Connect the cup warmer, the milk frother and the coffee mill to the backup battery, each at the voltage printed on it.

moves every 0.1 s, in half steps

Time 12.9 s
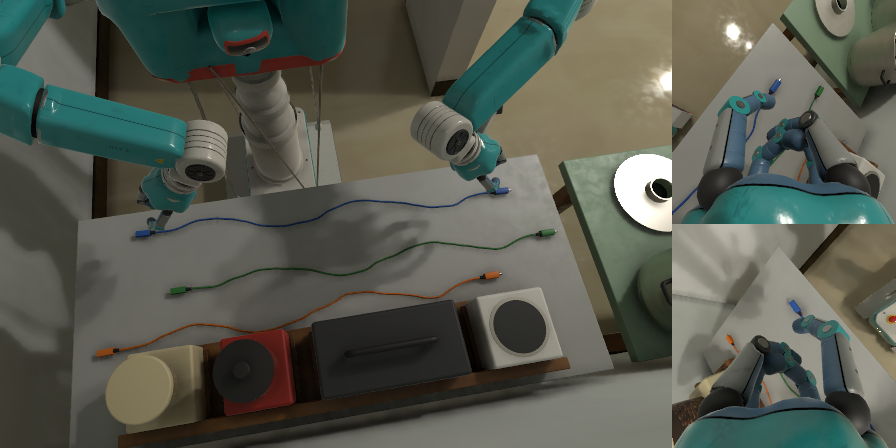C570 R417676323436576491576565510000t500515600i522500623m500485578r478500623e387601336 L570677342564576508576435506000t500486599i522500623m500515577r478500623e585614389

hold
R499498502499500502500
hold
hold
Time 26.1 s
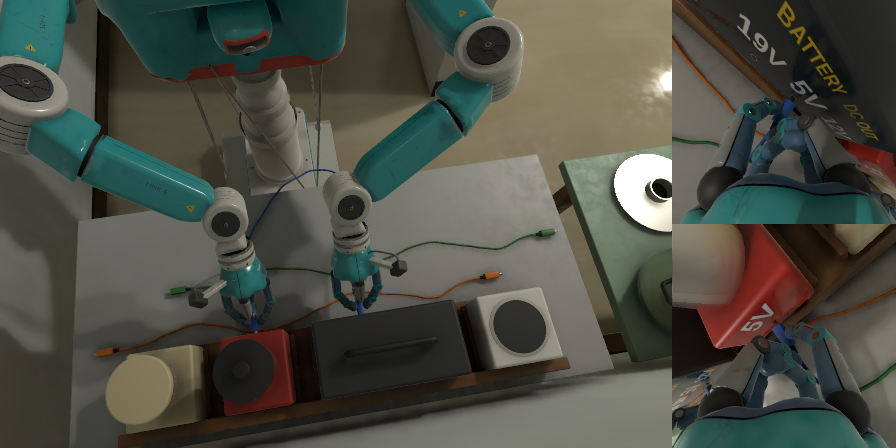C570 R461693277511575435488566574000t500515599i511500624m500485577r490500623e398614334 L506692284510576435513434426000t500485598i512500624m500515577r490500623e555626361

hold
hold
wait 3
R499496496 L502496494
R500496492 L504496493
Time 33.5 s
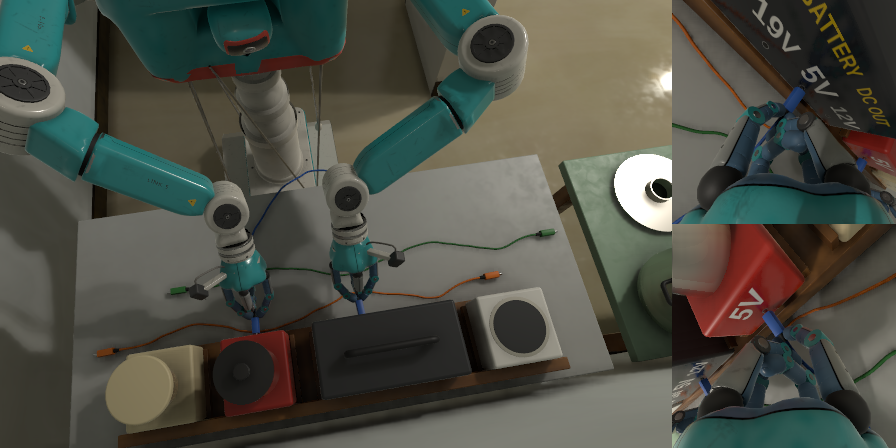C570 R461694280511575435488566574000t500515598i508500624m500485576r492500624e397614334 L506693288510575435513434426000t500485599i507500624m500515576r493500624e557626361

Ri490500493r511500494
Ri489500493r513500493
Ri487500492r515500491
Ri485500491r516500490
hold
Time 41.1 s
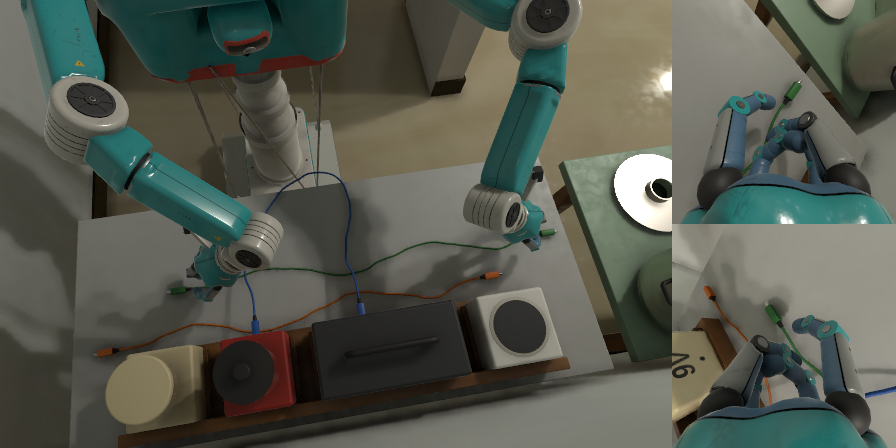C570 R433698297435576490575565512000t500515599i521500624m500484575r478500624e412626337 L593697319565576510575435511000t500485598i521500623m500515575r478500623e579627379

hold
hold
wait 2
R490500497 L510500503
R479504492500502500500 L522504502501502498500
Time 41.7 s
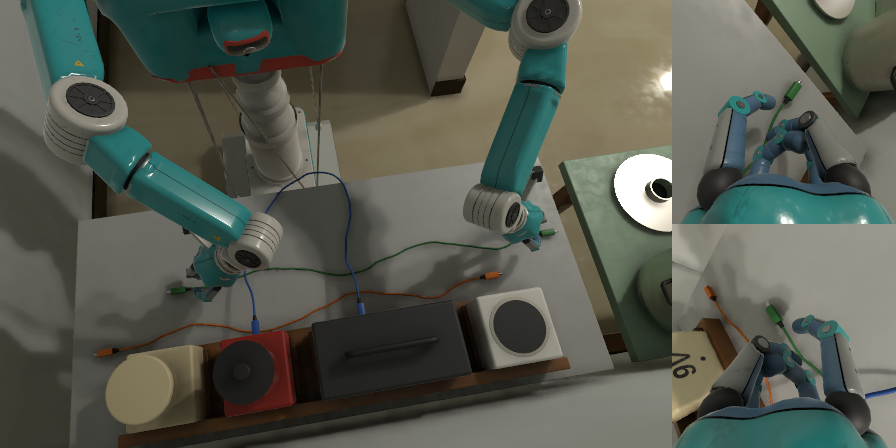C570 R432698296435576490575565512000t500515598i521500624m500485575r478500624e411626337 L594697319565576510575435511000t500485598i521500623m500516575r478500623e579627379

R468510489 L533510501
R462514487 L539516500500504500500
R465524490498500501500 L535524501
R475532493 L526530503
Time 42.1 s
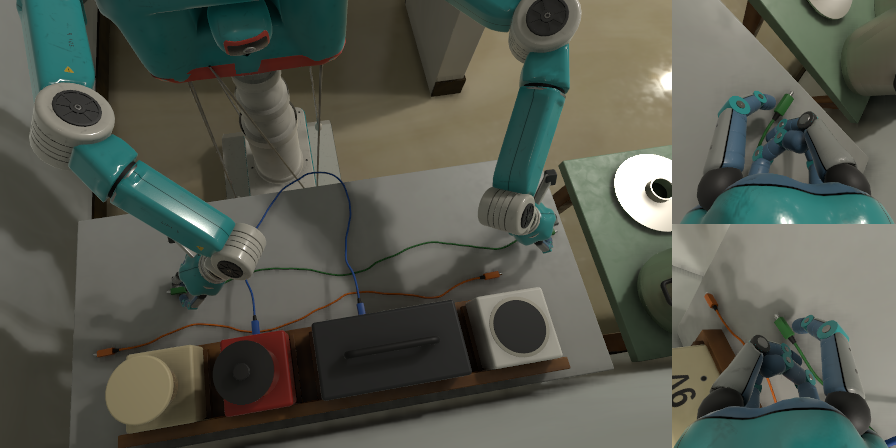C570 R425702294435575490574566511000t500515599i521500624m500484575r478500624e406628335 L601702319565575509575434509000t500485598i521500623m500515575r478500623e580630380

R484526498 L514526502
R492514500e502506501 L506516502
R498506501
hold
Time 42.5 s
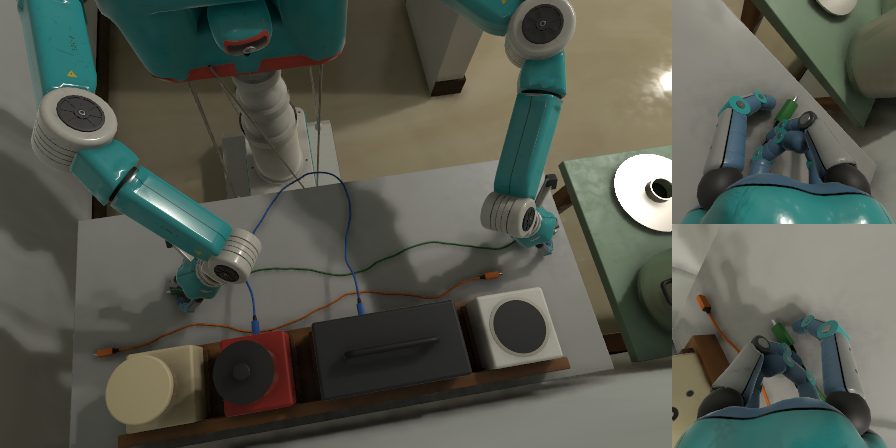C570 R423706293435575490574566511000t500515597i521500623m500485575r479500623e406630335 L603706319565575508575434509000t500485598i521500623m500516575r478500623e580632380

Ri501500500 Li501500501
L500500500i502500501
Ri502500500r500500499 Li503500502
Rr499500499
Li504500503
Ri501500501r499500500
Ri501500502r500500501 Li504500502
Ri501500503 Li504500501
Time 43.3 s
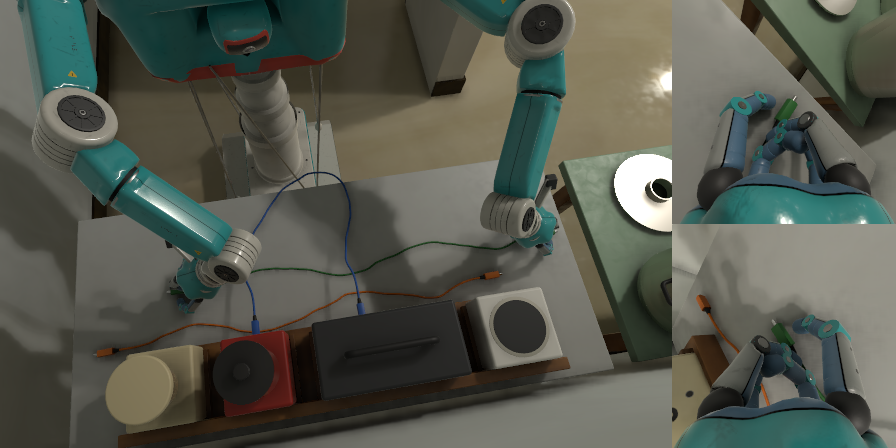C570 R423706293435575490574566511000t500515597i521500623m500485575r478500623e406630335 L603706319565575509575434509000t500485598i521500624m500516575r478500623e580632379

Ri501500503
R499498502 L501498502i505500500
R499498502 L501494502i505500500
R498498501i503500500 Li504500499
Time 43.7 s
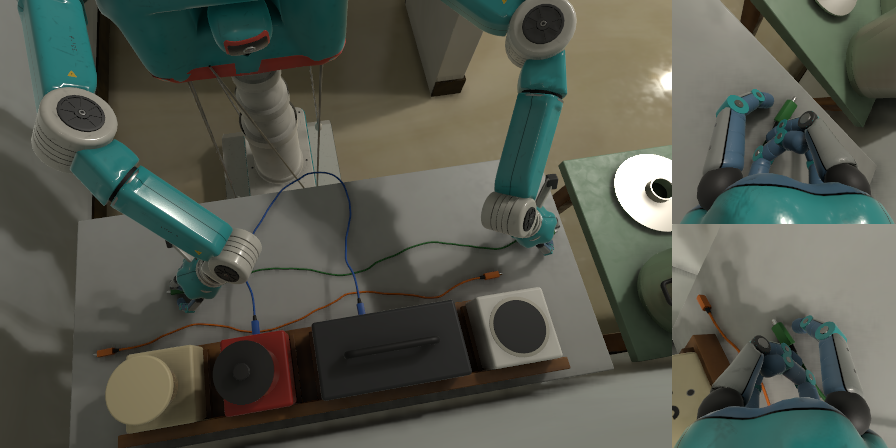C570 R423705293435575490574566511000t500515598i521500625m500484575r478500623e406630335 L603706319565575509575434509000t500485598i525500624m500516575r478500623e580632380

R498498501i504500499 Li500500499
Ri506500498 Li497500500
Ri506500498
Ri501500499 L499496502t500495496i491500500r508500500
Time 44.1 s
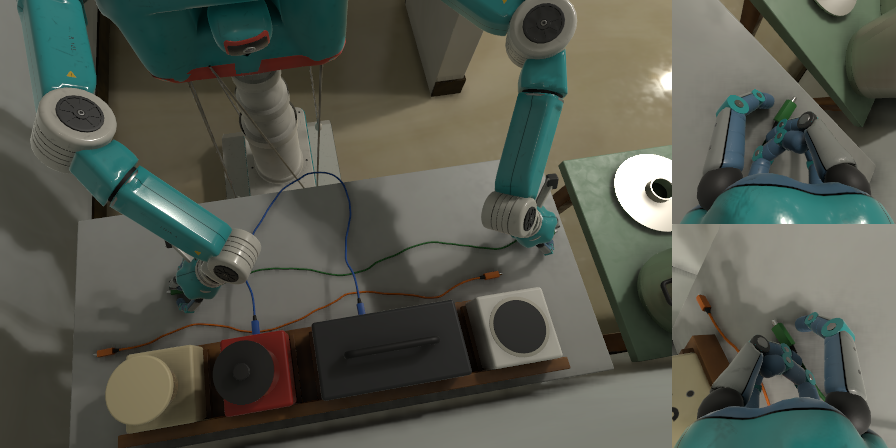C570 R423706293435575490574566511000t500515598i526500622m500484575r478500623e406630335 L603705319565575509575434509000t500485598i523500623m500516575r478500623e580632380

Ri497500500 Lt500492487i491500500r509500500
Li491500500r510500500
Ri497500501 Li489500498r511500497
Li488500497r512500496
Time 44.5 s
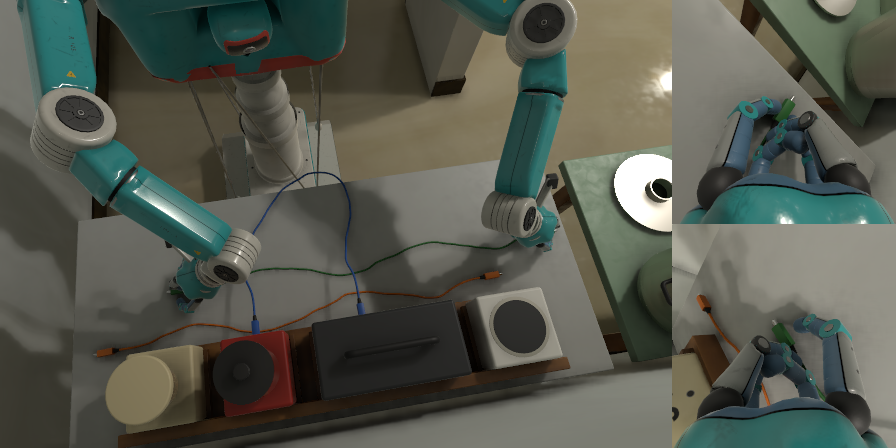C570 R423706293435575490574566511000t500515598i523500623m500485575r478500623e406630335 L603705319565575508575434509000t500485598i512500623m500516575r489500623e580632380

Li488500496r512500495
Ri499500500 Li487500494r513500493
Li487500494r514500493
hold
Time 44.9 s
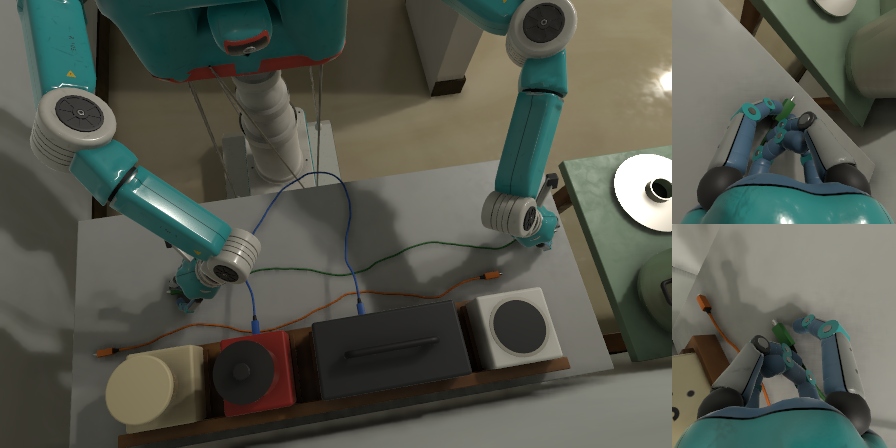C570 R423706293435575490574566511000t500515598i522500623m500484575r478500623e406630335 L603705319565575509575434509000t500485597i511500624m500516575r490500623e580632380

hold
Rt500508488i492500501r508500501
Rt500508487i491500500r509500500 Li486500493
Ri490500498r511500498
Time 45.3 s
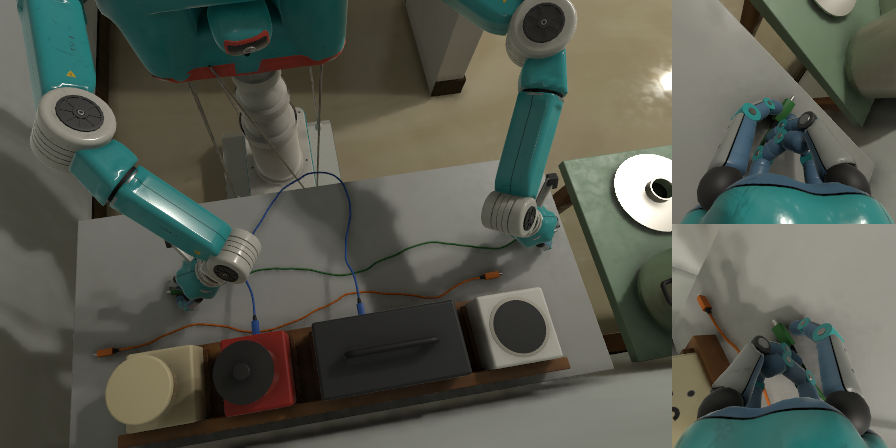C570 R423705293435575490574566511000t500515598i516500624m500485575r484500624e406630335 L603705319565575508575434509000t500485598i511500624m500516575r491500623e580632380

Ri488500497r513500496
Ri488500496r513500496
Ri488500496r513500495
Ri487500494r514500493
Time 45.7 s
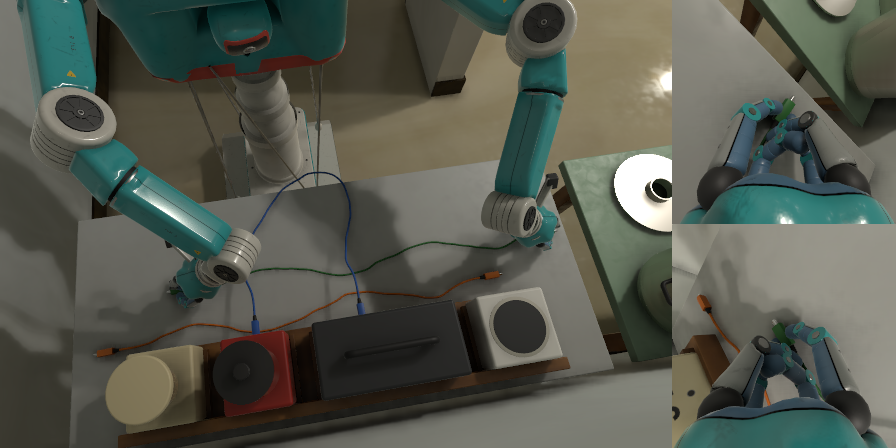C570 R423705293435575490574566511000t500515598i511500624m500485575r490500624e406630335 L603705319565575508575434509000t500485598i511500624m500516575r491500623e580632380

hold
Rt500508487i487500493
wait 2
R499478504 L499472504
R498456506500498500500 L492446506500504500500
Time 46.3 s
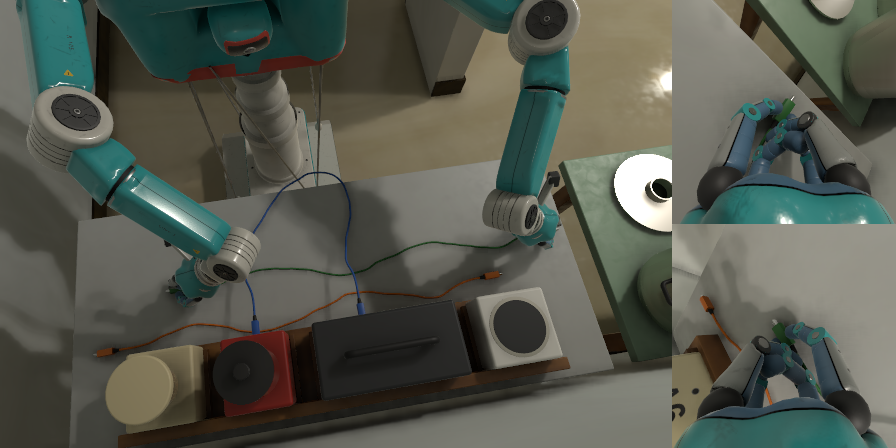C570 R423703293435575490574566511000t500515597i511500624m500485575r490500624e405629335 L603702320565575508575434509000t500485598i511500624m500516575r491500623e580631380

R498440508500486500500 L468436504500520500500
R495440509500470500500 L444442499500536500500
R493450504500458500500 L431456495500544500500
R491462502500450500500e460440501 L425466494500548500500
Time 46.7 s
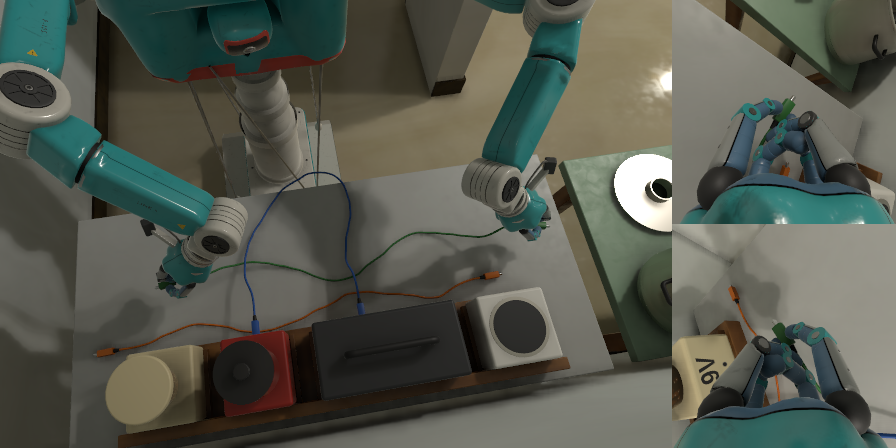C570 R422692294439575474569566529000t500515598i511500624m500485575r490500624e398616334 L590691319565575490574434488000t500485598i511500624m500516575r491500623e584622385

R491472502500448500500e462446504 L424474491500550500500
R491474502500448500500 L424478491500552500500
R489480501500446500500 L424482491500550500500
R490482499498446499500 L424484489500550500500e498482501
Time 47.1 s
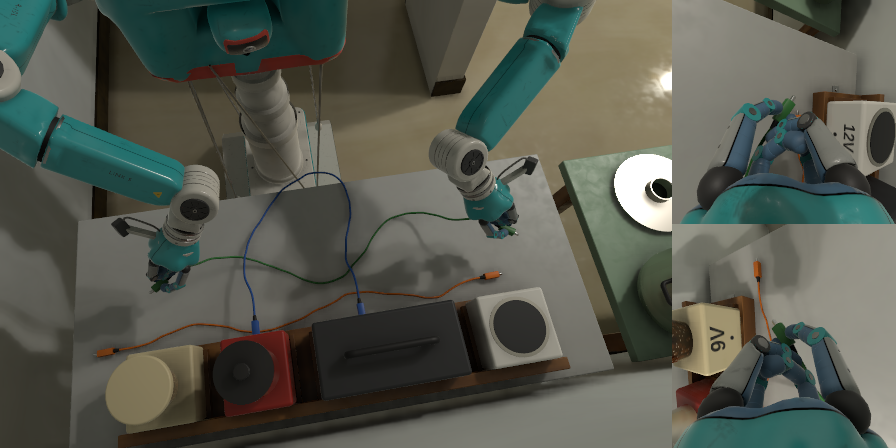C570 R420687293455576452552566555000t500515599i511500624m500484575r490500624e389606335 L573687316556575466564434461000t500485598i511500624m500516575r491500623e585618388

R490486499498446499500 L425488487500550500500
R488490499500446500500 L425492487500550500500
R488496497499446502500 L425498487500552500500
R489500495499446502500e445484512 L425502487500552500500
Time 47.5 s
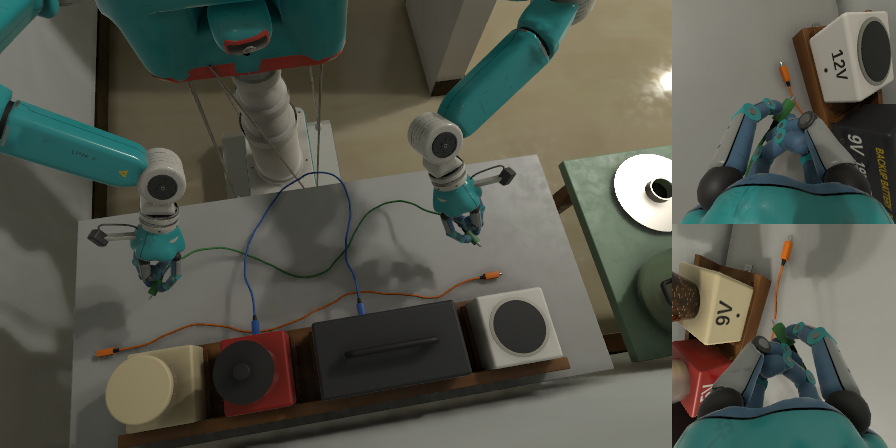C570 R418687292478575438525566571000t500515598i511500624m500485575r490500624e376601337 L556686313539575447544434439000t500485598i511500624m500516575r491500623e585616388

R489502493500444500500e444488514 L425504486500552500500
R489504493498446499500 L428504482500550500500
R490506491498454499500 L437506481500544500500
R493508488500462500500 L448508479500536500500e490502485
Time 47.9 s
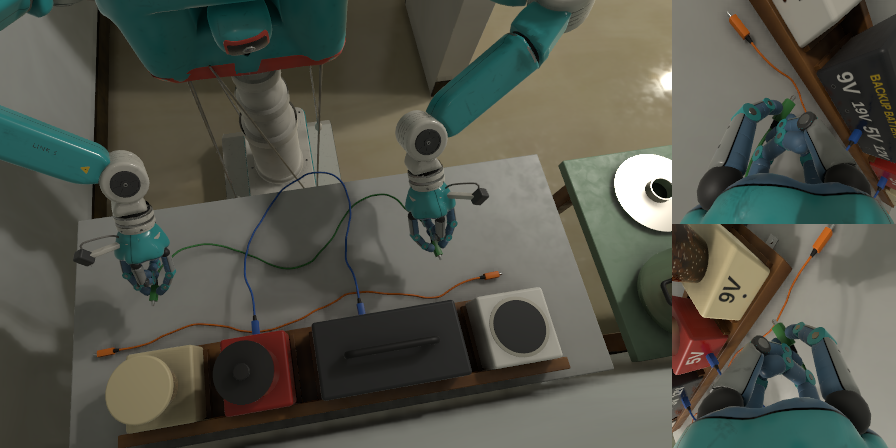C570 R417688290503575434497566575000t500515598i511500624m500484575r490500624e364599340 L541688309519575437520434427000t500485597i511500624m500516575r491500623e583617386

R495506486500474500500 L464506482499526502500
R497504487500484500500 L477504485498516501500
R498502493500492500500 L491502493500508500500
L498498499
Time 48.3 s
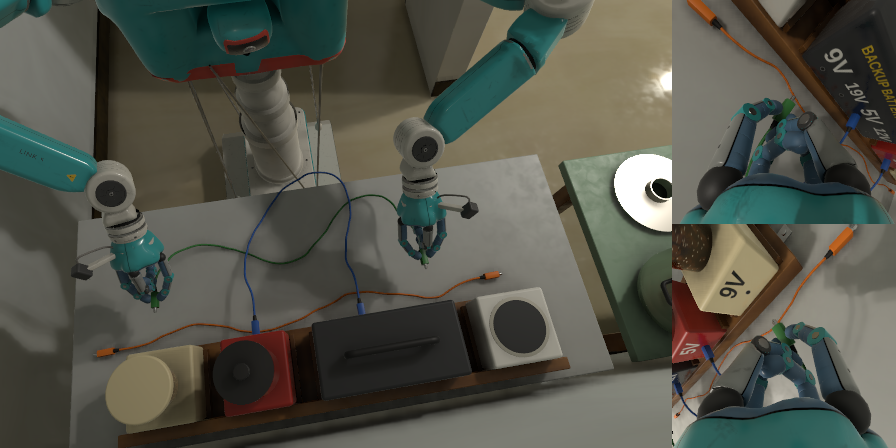C570 R417690288510575435489566575000t500515597i511500624m500485575r490500624e361600340 L536689306512575435512434426000t500485598i511500624m500516575r491500623e582618383

hold
hold
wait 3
R504498493 L499498489
R509500482 L498500477
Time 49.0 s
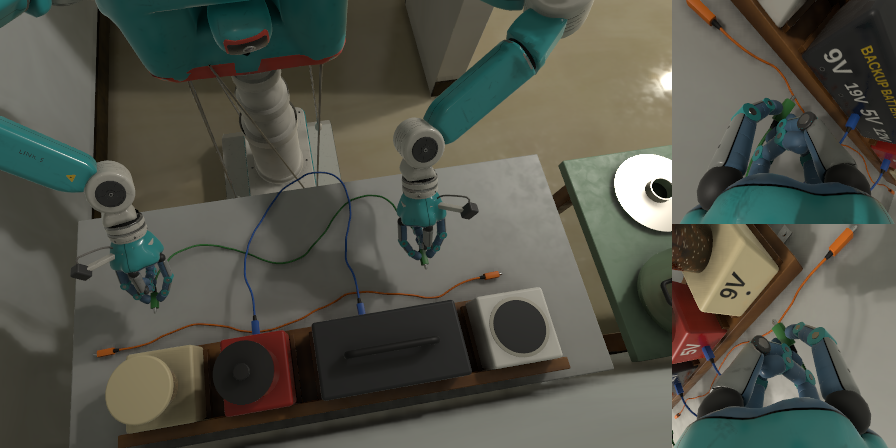C570 R417690287510575435489566575000t500515598i511500624m500484575r490500624e361601340 L536689305512575435513434426000t500485597i511500624m500516575r491500623e581618383

R514502471 L497502466
R516504465 L497502460
R519504462 L495502457
R516504463 L495502459e476502475
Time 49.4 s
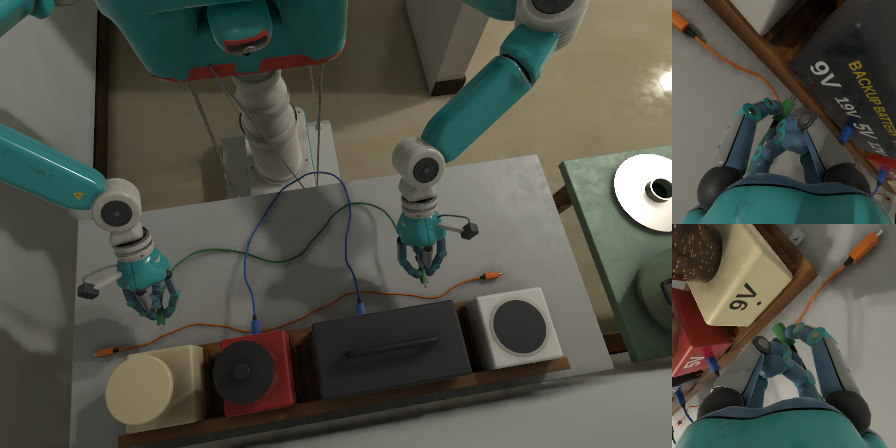C570 R421691279510575435489566575000t500515597i511500624m500485575r490500624e366603338 L535690296512575435512434426000t500485598i511500624m500516575r491500623e578620378

R511502474 L496500470
R506498487 L497498482
R504496495 L500496494
hold
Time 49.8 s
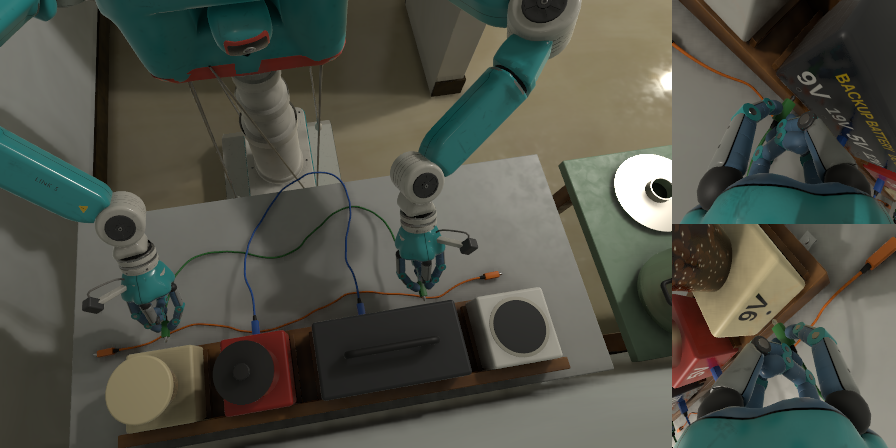C570 R422692275510575435489566575000t500516598i511500624m500485575r490500624e369604337 L535691292512575435512434426000t500485597i511500624m500516575r491500623e575620375

hold
hold
hold
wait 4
R499496496 L499498496
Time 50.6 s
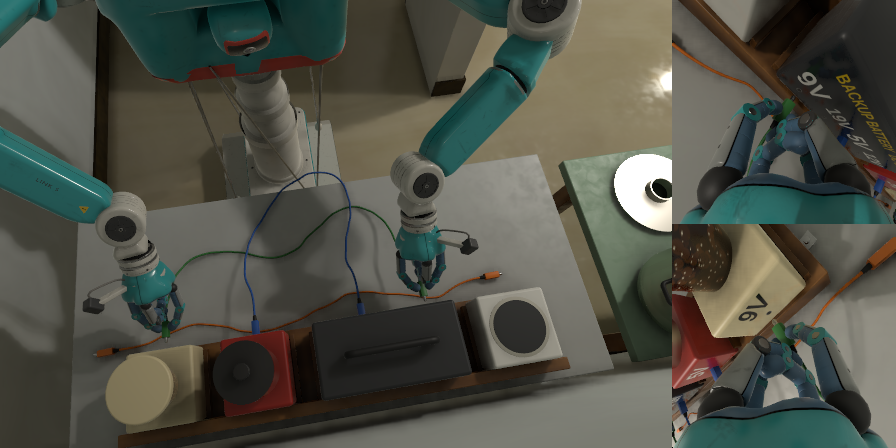C570 R422692275510575435489566575000t500515598i511500624m500485575r490500624e369604337 L535691291512575435512434426000t500485598i511500624m500516574r491500623e575620375

R501498490 L499500489
R501498490 L499500489
R502498494 L502498494
R501498498 L499498498
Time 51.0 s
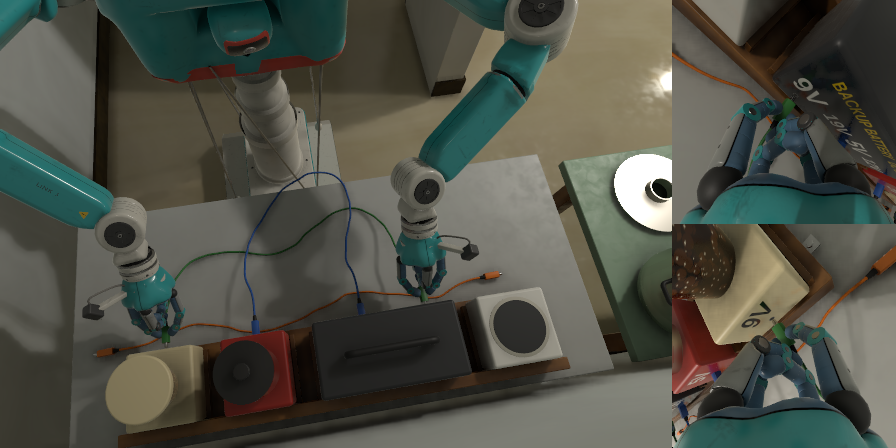C570 R423692273510575435489566575000t500515598i511500624m500484575r490500624e370605336 L535692289512575435512434426000t500485597i511500624m500516575r491500623e574621374

R502500499 L499500498
R503502497 L499502498
R503500497 L499500498
R501498498 L499498496
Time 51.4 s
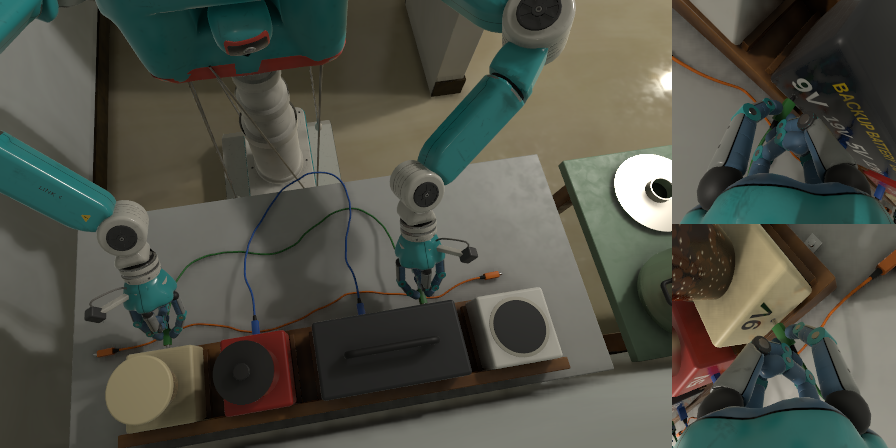C570 R423693272510575435489566575000t500515597i511500624m500485575r490500624e371606336 L535692288512575435512434426000t500485598i511500624m500516575r491500623e573622373

R501496498 L501496496
hold
R501496498
L501496498
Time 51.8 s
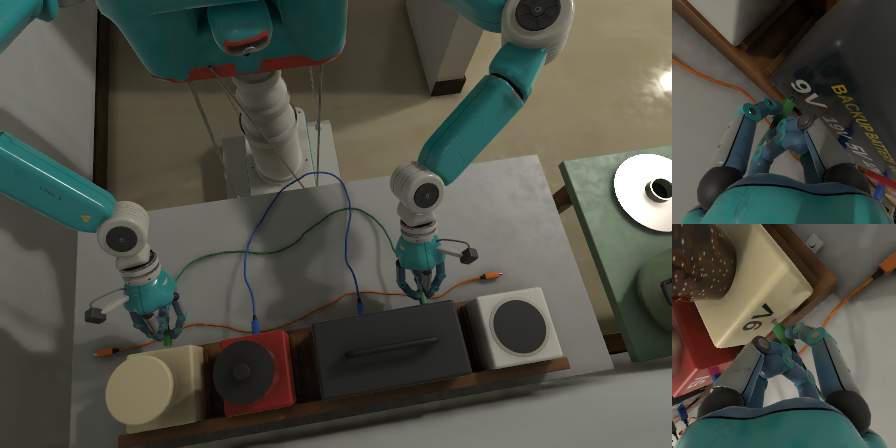C570 R423693271510575435489566575000t500516598i511500624m500484575r490500624e371606336 L535692288512576435513434426000t500485597i511500624m500516575r491500623e573622373

hold
hold
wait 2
R499498498 L501496496
R499498496
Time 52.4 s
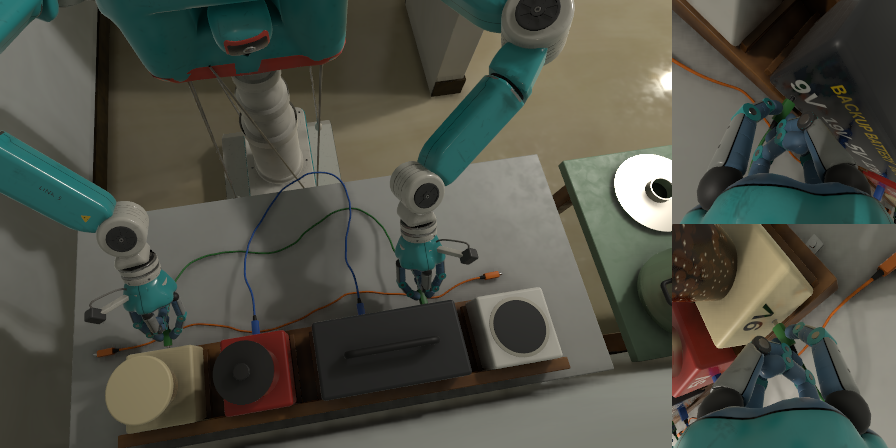C570 R423693271510575435489566575000t500515597i511500624m500485575r490500624e371606336 L535692288512576436513434425000t500485598i511500624m500516575r491500623e573622373

L501496496
hold
L501498496
L501498496498500499500
